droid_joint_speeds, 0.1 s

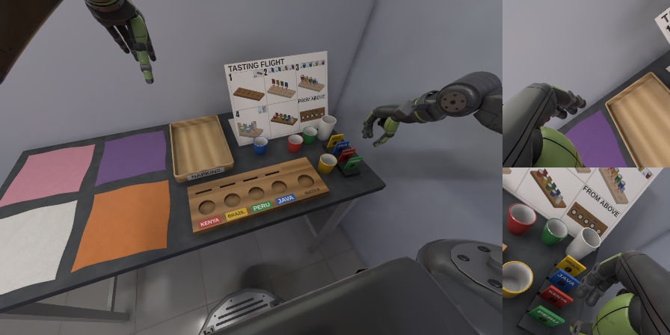R joints 58 104 -60 111 86 -50 16, 394 -504 170, 0 -1 -100, 100 -6 0, 21, tips 15 30 124, 24 67 125, 6 65 125, -10 40 66, -21 39 60. L joints 103 15 -65 72 62 -98 50, 588 51 372, 0 0 -100, -100 0 0, 96, tips 15 12 123, 21 -106 124, 4 -106 125, -13 -107 122, -28 -104 102. Torso joints 437. Base. Head -18 50. Camera 95 -26 552, 61 -20 -77, -31 -95 0

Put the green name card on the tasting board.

[-0.16, -0.15, -0.20, -0.07, -0.28, 0.31, 0.17, 0.76, 0.000, 0.000, 0.000, 0.000, 0.000, 0.000, 0.000, 0.000, 0.000, 0.000, 0.000, 0.000, 0.000, 0.000, 0.000, 0.00, 0.00, 0.00, 0.01, 0.00, 0.00, 0.00, 0.00, 0.000, 0.000, 0.000, 0.000, 0.000, 0.000, 0.000, 0.000, 0.000, 0.000, 0.000, 0.000, 0.000, 0.000, 0.000, 0.000, 0.000, 0.000, 0.00, 0.00, 0.00]
